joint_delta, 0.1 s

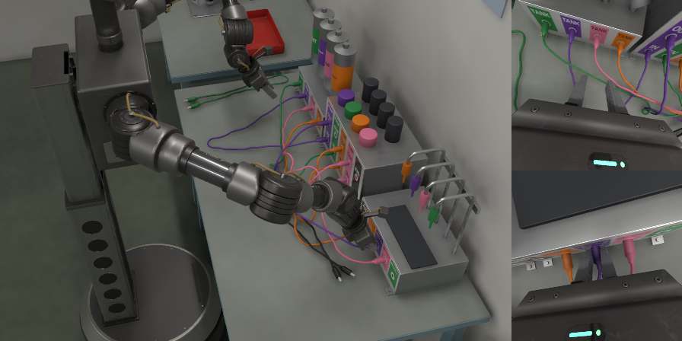R joints 85 43 -120 76 -32 -14 -57, 672 -407 58, 51 -1 -86, 0 -100 1, 15. L joints 102 29 -126 124 -59 -41 0, 531 222 162, 57 0 -82, 0 -100 0, 34. Torso joints 788. Base. Camera 111 -1380 1420, 16 69 -70, 97 -23 -1

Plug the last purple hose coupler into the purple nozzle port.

R498475506452494533497485 L497503502489507506486500 B500500500
